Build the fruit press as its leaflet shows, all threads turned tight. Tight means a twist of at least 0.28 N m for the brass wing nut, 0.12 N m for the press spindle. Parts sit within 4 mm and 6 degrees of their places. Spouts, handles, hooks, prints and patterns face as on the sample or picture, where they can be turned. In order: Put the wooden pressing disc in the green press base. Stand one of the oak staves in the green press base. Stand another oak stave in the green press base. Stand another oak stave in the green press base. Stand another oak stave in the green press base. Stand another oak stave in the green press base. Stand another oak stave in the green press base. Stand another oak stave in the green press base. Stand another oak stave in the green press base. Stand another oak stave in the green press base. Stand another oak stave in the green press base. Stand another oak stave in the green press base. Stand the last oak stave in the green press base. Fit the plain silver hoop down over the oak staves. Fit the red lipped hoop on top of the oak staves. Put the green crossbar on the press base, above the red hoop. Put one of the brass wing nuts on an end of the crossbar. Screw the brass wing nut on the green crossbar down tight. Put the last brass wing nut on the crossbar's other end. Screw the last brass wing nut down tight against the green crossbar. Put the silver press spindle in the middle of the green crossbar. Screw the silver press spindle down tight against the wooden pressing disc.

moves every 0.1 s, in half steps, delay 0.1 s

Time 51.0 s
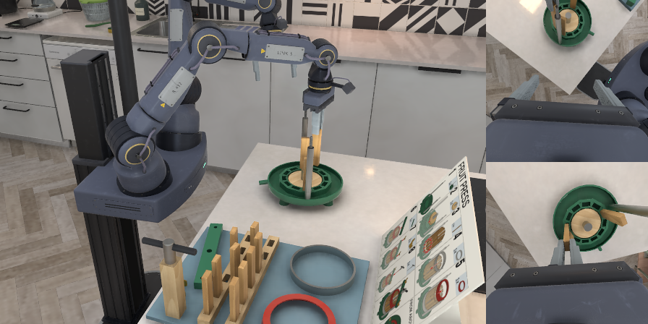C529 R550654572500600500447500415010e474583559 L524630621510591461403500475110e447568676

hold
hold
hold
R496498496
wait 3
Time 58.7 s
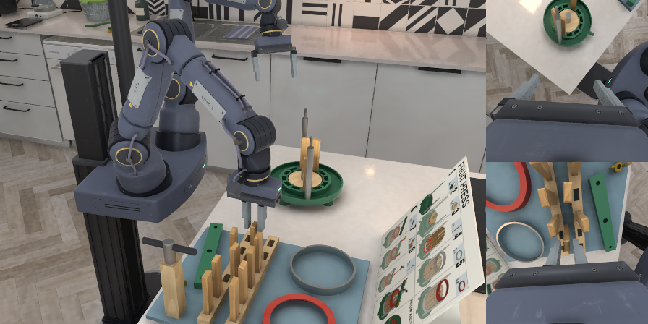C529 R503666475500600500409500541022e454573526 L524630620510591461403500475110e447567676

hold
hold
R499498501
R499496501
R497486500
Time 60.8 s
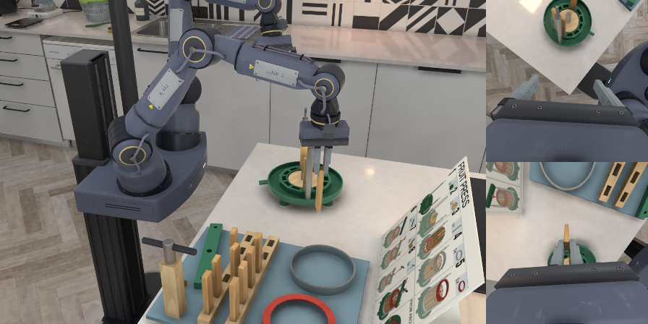C529 R547652515500600500400500494010e472581540 L524630621510591461403500475110e447567676

R555488591501470499500
R544488596501470499500
R532488601501470499500
R517488605500470500500
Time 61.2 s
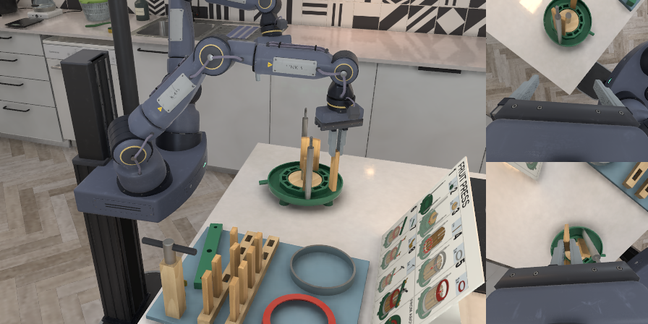C529 R558650534500600500404500472010e480587547 L524630621510591461403500475110e447567676

R504490606500472500500
R494498596500478500500
R489506587501486499500
R484516570501492499500
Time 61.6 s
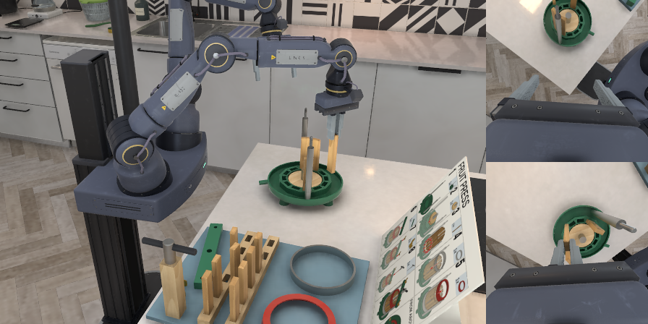C529 R559649555500600500410500456010e481588555 L524630621510591461403500475110e447567676

R481522556
R483520538
R487516524
R490508510
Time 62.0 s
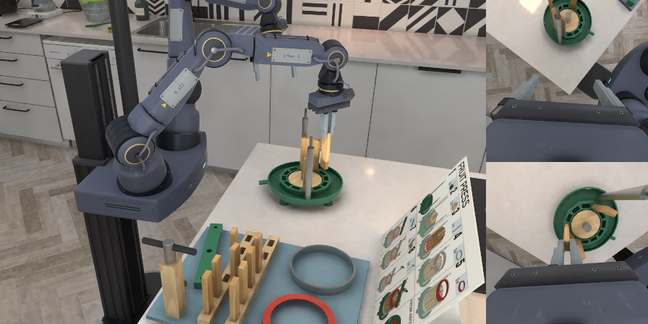C529 R556653566500600500411500454010e478587561 L524630621510591461403500475110e447567676

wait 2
R499498499
hold
R499504499
R497510497
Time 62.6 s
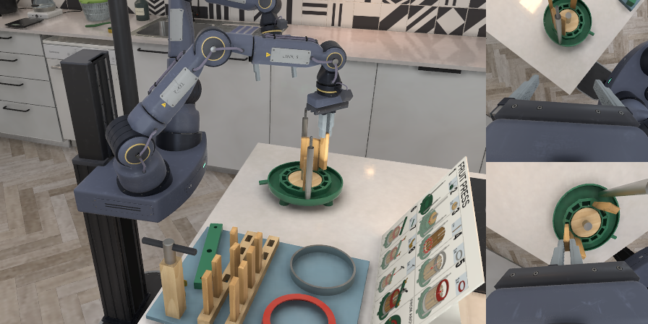C529 R556654567500600500411500454010e477586561 L524630621510591461403500475110e447567676

R497518497
R497522497
R497524497
R496522498
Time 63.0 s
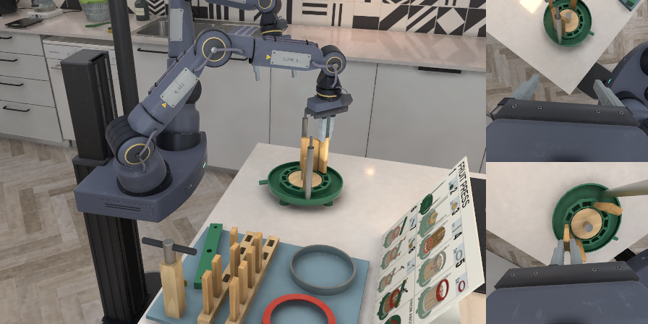C529 R556657566500600500411500454010e478587561 L524630621510591461403500475110e447567676

R497520500
R497514500
hold
hold
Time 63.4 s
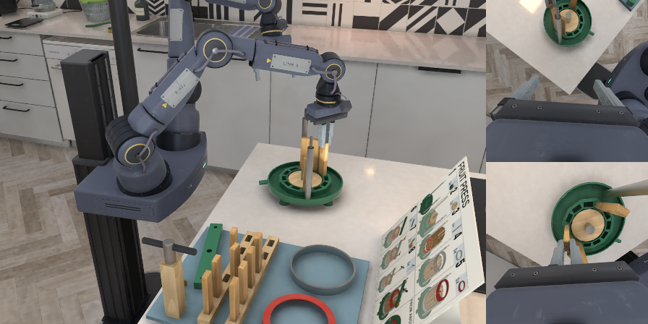C529 R556662566500600500411500454010e478587562 L524630621510591461403500475110e447567676

hold
hold
R499498499
R497498497
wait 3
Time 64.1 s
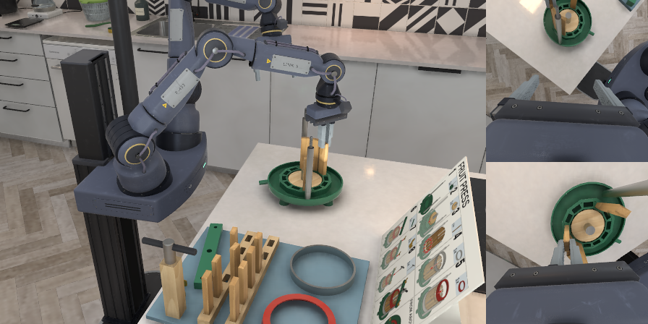C529 R555662566500600501411500454010e478587562 L524630621510591461403500475110e447567676

R499498499500500500512
hold
hold
R496498498
hold
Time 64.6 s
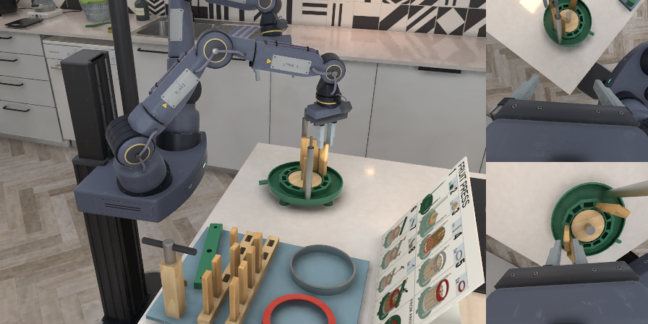C529 R556662566500600501411500454022e479587562 L524630621510591461403500475110e447567676

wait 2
R499494499
R499488499
R496480498
R490472495e493494504
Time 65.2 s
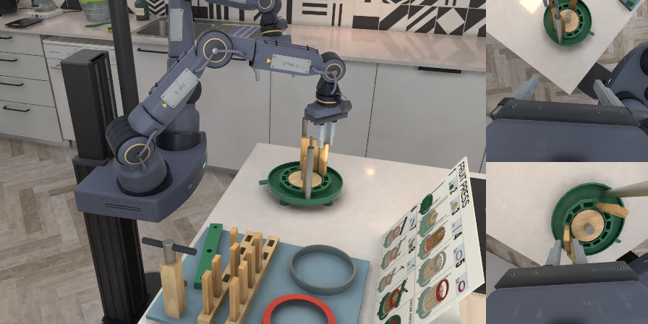C529 R556661566500600500411500454022e478587561 L524630621510591461403500475110e447567676

R483466491
R462470478500502500500
R440478460500506500500
R421490448501512501500
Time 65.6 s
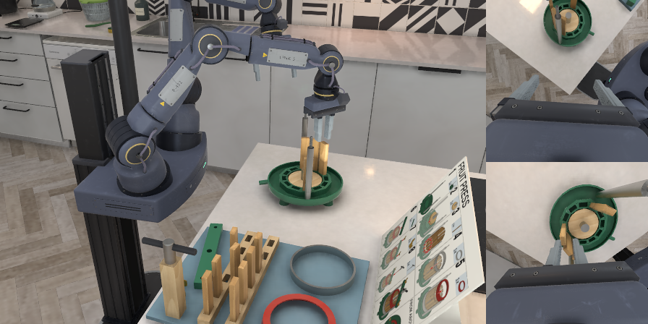C529 R552655564500600500411500454022e474583561 L524630621510591461403499475110e447567676

R413494442503518503500
R411496432506522503500
R419498423504524502500
R429498413504526502500
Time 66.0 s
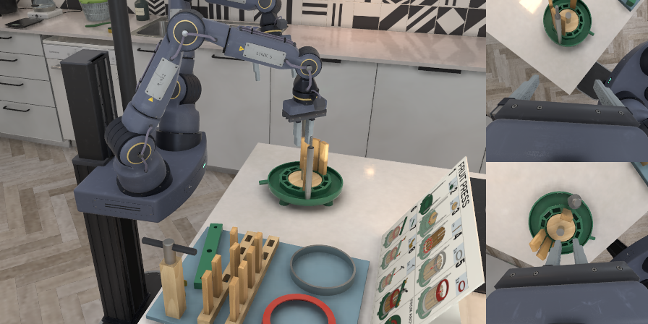C529 R536654553499600503407500464022e461573554 L524630621510591461403500475110e447567676

R440498410506526503500
R448498404506526503500
R452498400504526502500
R458496400506526500500
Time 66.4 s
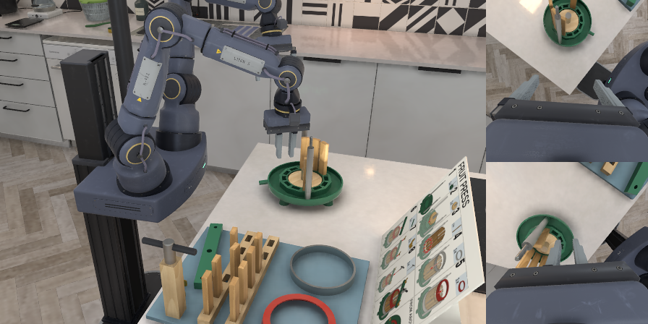C529 R523654534499600507402500483022e451568544 L524630621510591461403500475110e447567676

R462498398506526500500
R465498393506526500500
R468498393504526502500e504506472
R471496396503526500500
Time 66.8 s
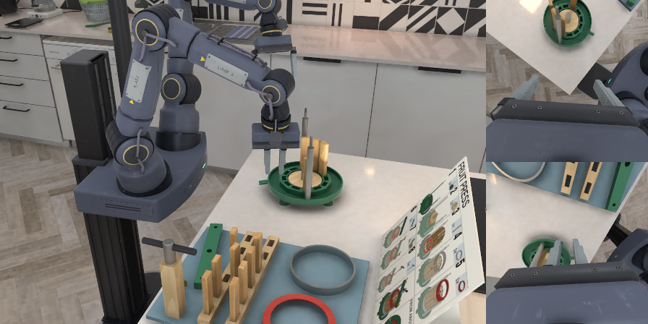C529 R515653513500599511400500501022e447568535 L524630621510591461403500475110e447567676

R473498396504526499500
R475498395504526499500
R474498390504526499500
R475498395504522499500
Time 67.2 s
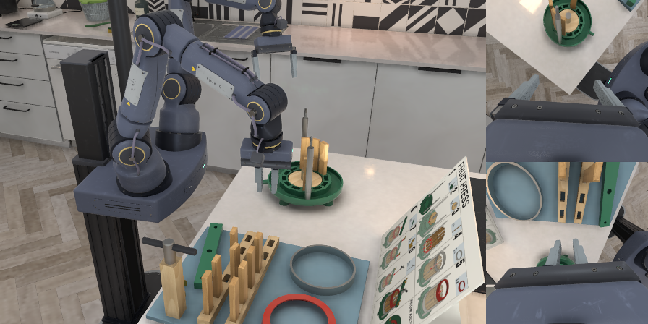C529 R510653491503599514402500520022e450570528 L524630620510591461403500475110e447567676

R476500402504518499500
R478508416501512499500
R484516433500508500500
R491522462
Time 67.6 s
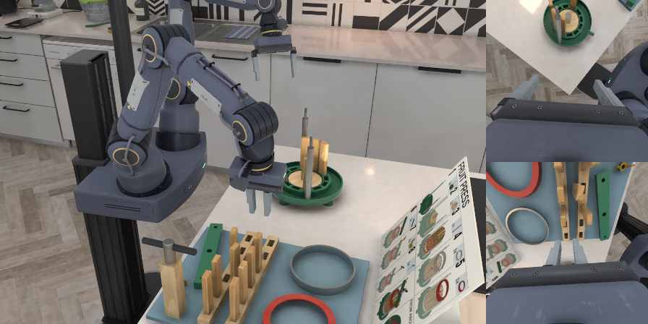C529 R505654470506598517406500533022e455575520 L524630620510591461403500475110e447567676

R496522484
R497512497
hold
hold
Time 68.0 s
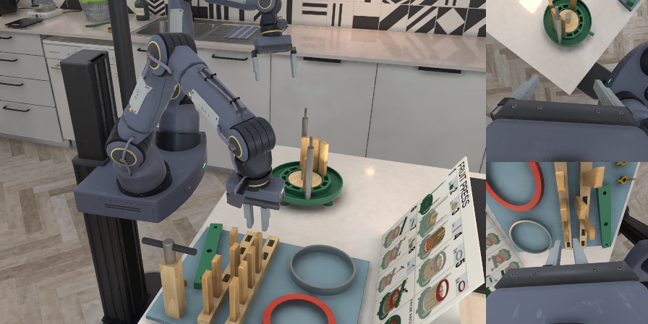C529 R504658465506598516406500534022e457578517 L524630620510591461403500475110e447567676

hold
hold
R498498504
hold
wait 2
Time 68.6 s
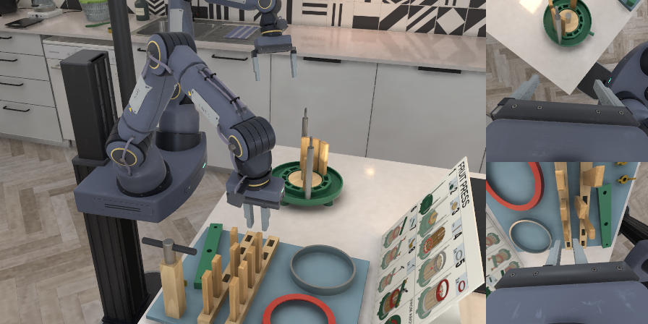C529 R504658465506599516406500534022e457577517 L524630620510591461403500475110e447567676

R499506501
R499516501
R499528501
R500536500
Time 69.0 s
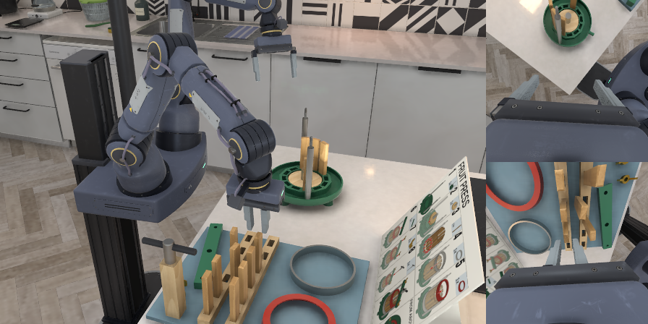C529 R504660465505599516406500534022e458578517 L524630620510591461403500475110e447567676

R499532501
R497520500
R497508500
hold
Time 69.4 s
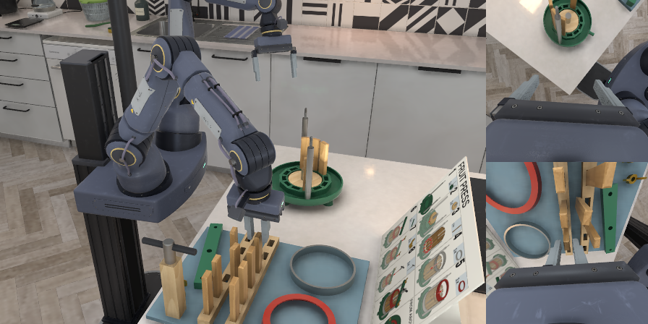C529 R504666465506599516406500534022e460579516 L524630620510591461403500475110e447567676

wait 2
R499500501500500500478
hold
R499500501
hold
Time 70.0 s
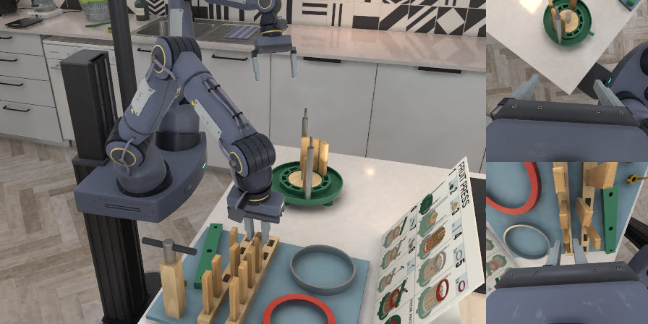C529 R504666465505598516406500534022e460579516 L524630620510591461403500475110e447567676

hold
hold
hold
R499494501
R499486501
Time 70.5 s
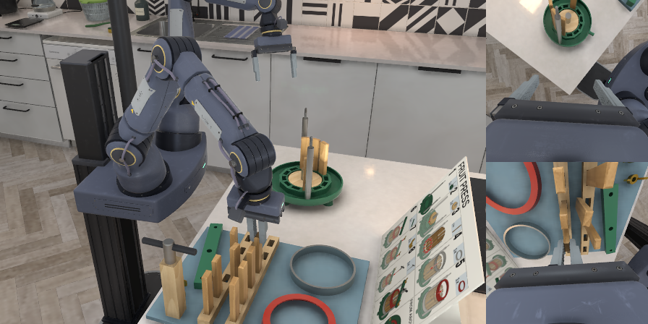C529 R504666465506599516406500534010e460579516 L524630620510591461403500475110e447567676

R499476501
R498468504
R500462511
R503466533500502500500e488482525
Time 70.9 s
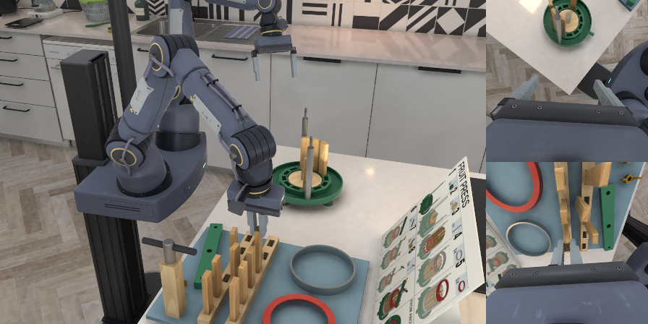C529 R505661465505599516406500534010e459578516 L524630620510591461403500475110e447567676

R510474557501504499500
R516482581500508500500
R520486597500514500500
R521488607500520500500
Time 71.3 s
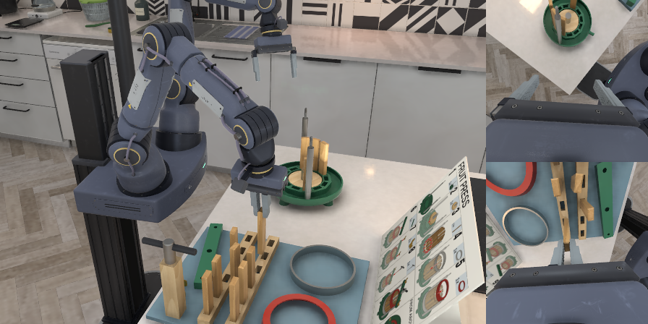C529 R507657478506599516408500538010e455574522 L524630620510591461403500475110e447567676

R519488608500524500500
R522488608500526500500
R522488608500526500500
R522488608501526499500e477486549
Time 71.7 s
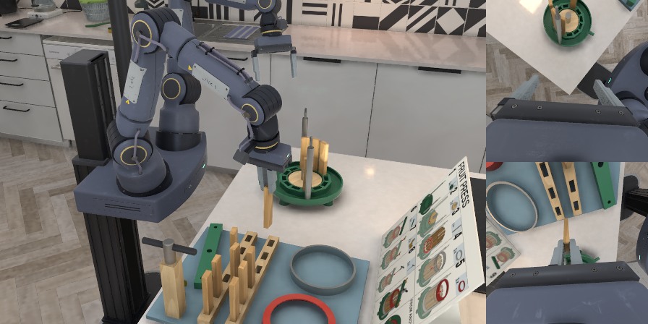C529 R512655500509599514416500553010e448568532 L524630620510591461403500475110e447567676

R521488607501526499500
R521488607501524501500
R521488610501524501500
R522488608500526500500
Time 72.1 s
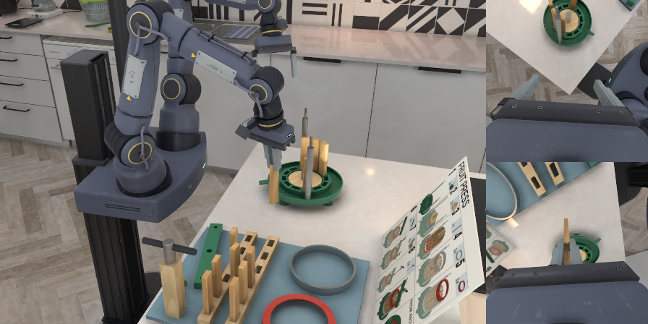C529 R517652522511599513426500568010e443566542 L524630620510591461403500475110e447568675

R522488608501526499500
R521488607500526500500
R521488604500526500500
R522490605500524500500
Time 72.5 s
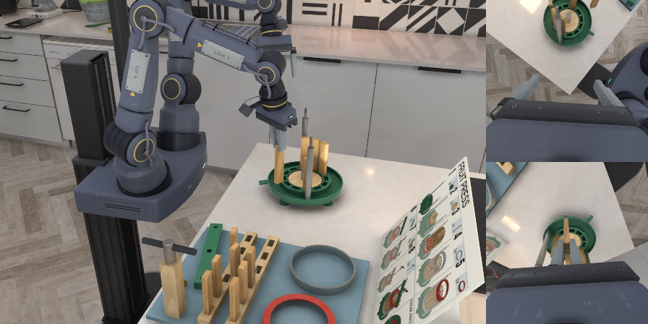C529 R522650545513599510440500580010e442565554 L524630621510591461403500475110e447568675

R522492600501522499500
R526498588501516499500
R527506576501512499500
R532514558
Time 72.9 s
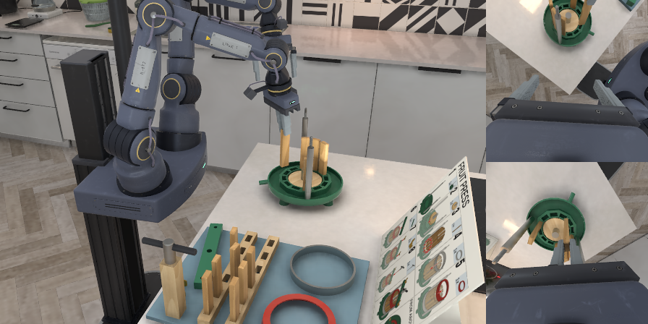C529 R527649565515599508452500588010e444568566 L524630621510591461403500475110e447568675

R534520542
R529520525
R518514513500500500500
R507506504
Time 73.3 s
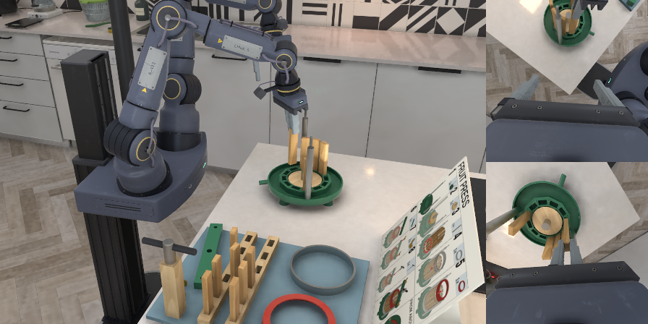C529 R534653573515599508454500589010e450572573 L524630621510591461403500475110e447568675

R500502500
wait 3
R499498499
R499500499
R499506499
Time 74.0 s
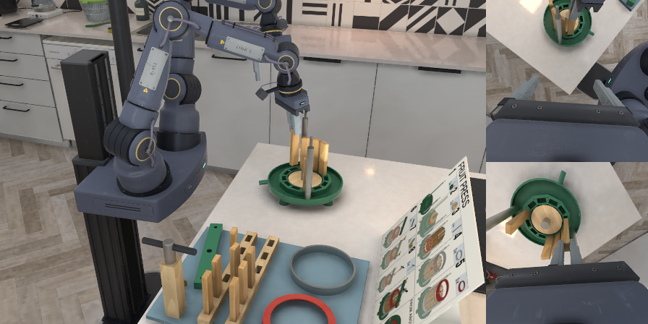C529 R535654573515599508454500589010e451573574 L524630621510591461403500475110e447568676

R497514500
R496520498
R497524497
R497524497
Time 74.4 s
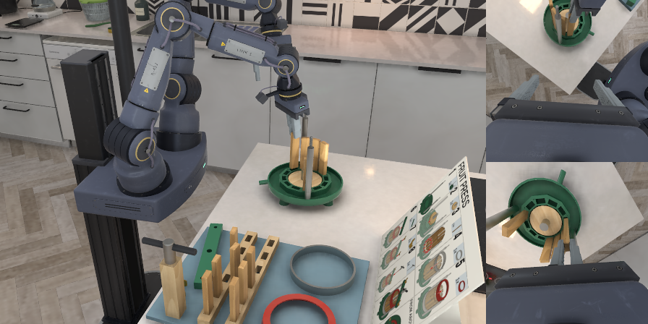C529 R535657573515599508454500589010e452573574 L524630621510591461403500475110e447568676

R499522499
R497518500
R497510500
hold
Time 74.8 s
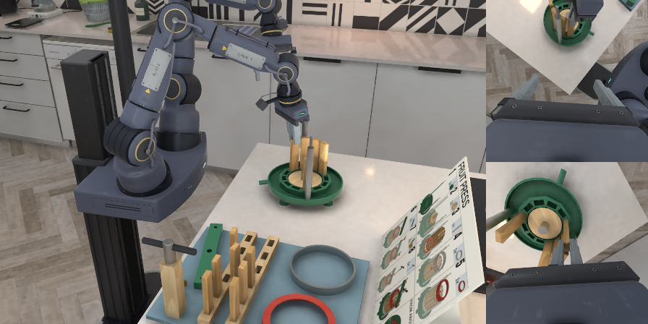C529 R535662573515599508454500589010e454574575 L524630621510591461403500475110e447568676

hold
R497500500500500500512
R497498500
hold
hold
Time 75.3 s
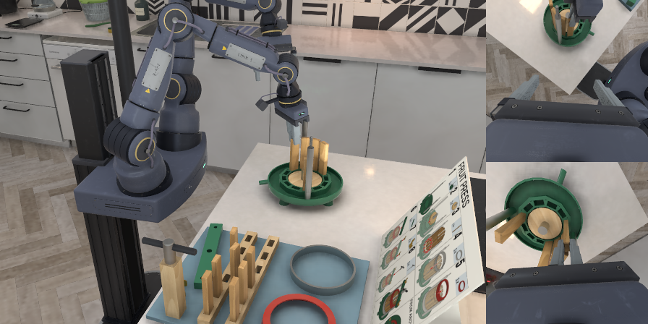C529 R535662573515599507454501589010e454574575 L524630621510591461403500475110e447568676

hold
hold
hold
R499494499
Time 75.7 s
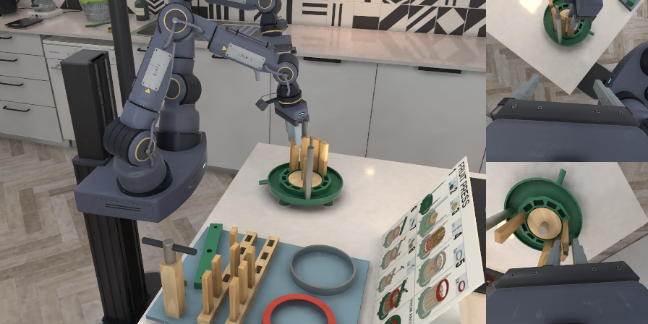C529 R535662573515599508454500589022e454574575 L524630621510591461403500475110e447568676

R499488499
R497480497
R495472491
R489464480
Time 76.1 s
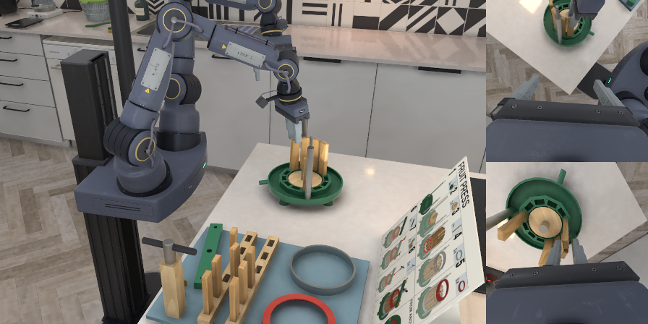C529 R535659573515599508454500589022e453574575 L524630621510591461403500475110e447568676

R479470457500498500500
R469480433500494500500
R460490411500486503500e482480454
R456496401498480504500e483482447
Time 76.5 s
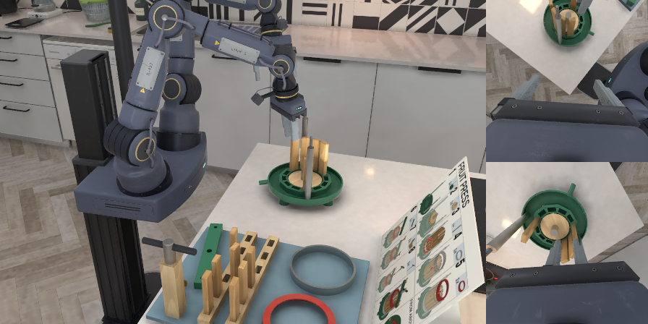C529 R531654563515599508451500587022e449570569 L524630621510591461403500475110e447568676

R452498394497474506500
R451498395496472504500
R452498397496472504500
R452498394494472505500
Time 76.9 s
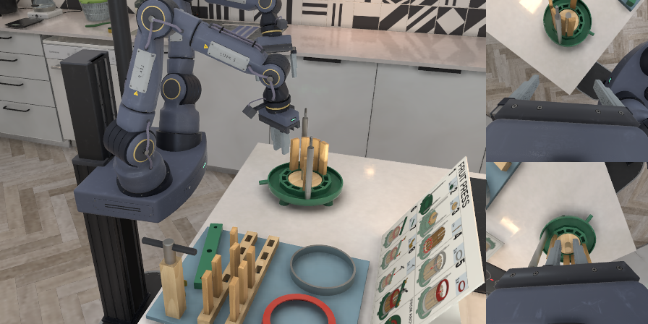C529 R521654542510599508436500577022e446567557 L524630621510591461403500475110e447568676

R452496394494472505500
R452496394496472504500
R451498395496472504500
R452498394496470504500
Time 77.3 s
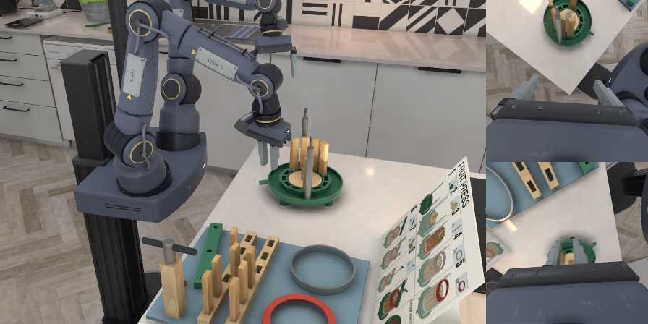C529 R512653520506600507422500562022e442565545 L524630621510591461403500475110e447568676

R454498395494470503500
R454498395493472504500
R452498397493472504500
R454496395494472503500
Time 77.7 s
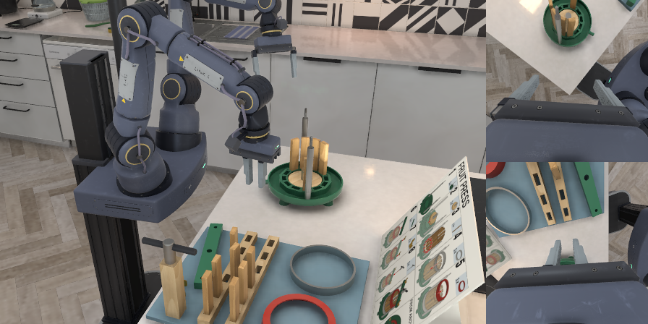C529 R503653499502600504411500545022e440565535 L524630620510591461403500475110e447568676

R454496395494474500500
R455498400494478503500
R462506415496484501500
R471516434
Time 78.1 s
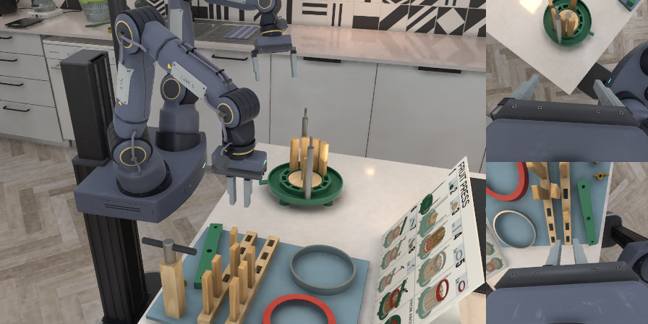C529 R494653477500600501404500529022e440567528 L524630620510591461403500475110e447568676

R483522461
R491522481
R496514496
hold
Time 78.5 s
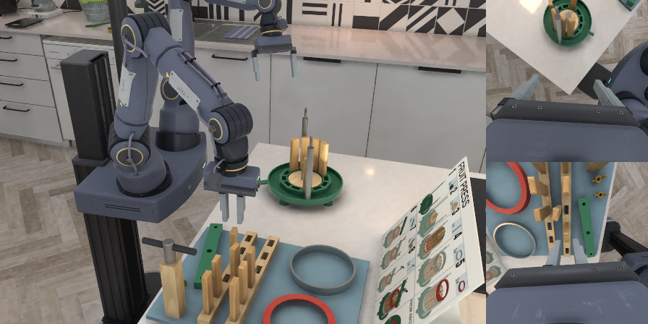C529 R491658470500600501404500527022e443569525 L524630620510591461403500475110e447568676

hold
R499506501
R499516501500498500500
R499528501
R499534501
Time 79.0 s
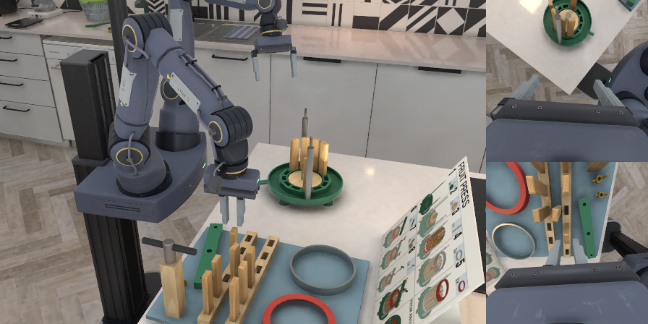C529 R491659470500600500404500527022e444569524 L524630620510591461403500475110e447568676

R500530503
R499522501
hold
hold
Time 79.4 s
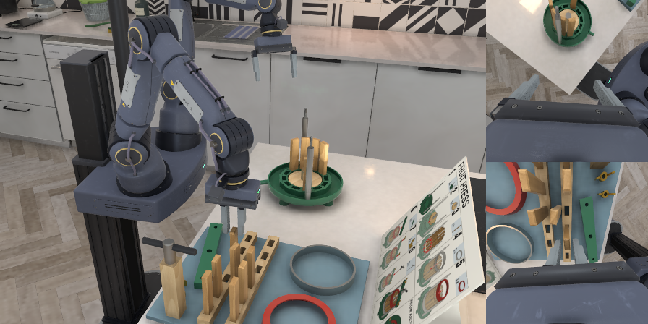C529 R491666470500600500404500526022e447570524 L524630620510591461403500475110e447568676

R499498501
hold
R499500501500500500478
hold
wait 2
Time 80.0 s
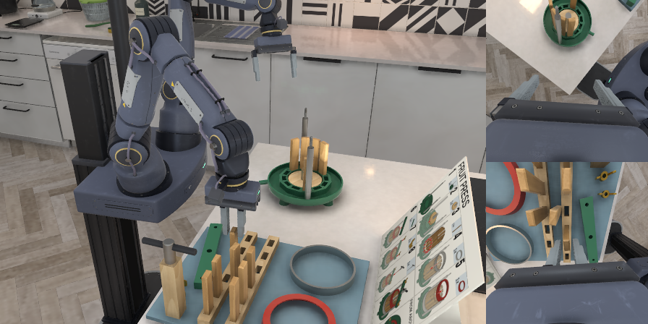C529 R491666470500600501404500526022e447571524 L524630620510591461403500475110e447568676

hold
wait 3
R499496501
R499486501
R499476501e495494510
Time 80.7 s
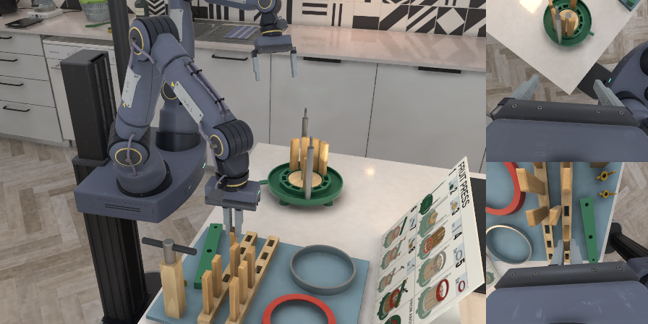C529 R491666470500600501404500526010e447570524 L524630620510591461403500475110e447568676

R500466503
R507464507
R528466521
R547474535
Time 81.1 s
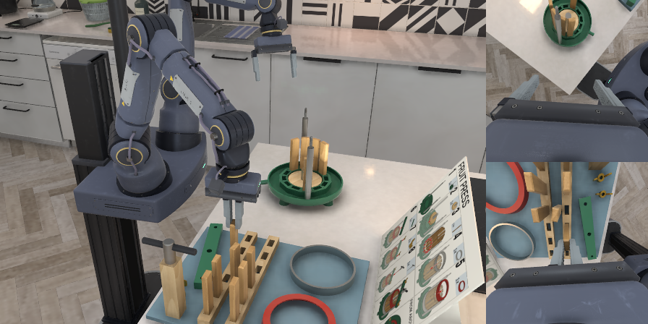C529 R492660471500600500404500526010e446569525 L524630620510591461403500475110e447567676

R571482552500498500500
R582486560500494500500
R589488565499492499500
R590488566499492499500
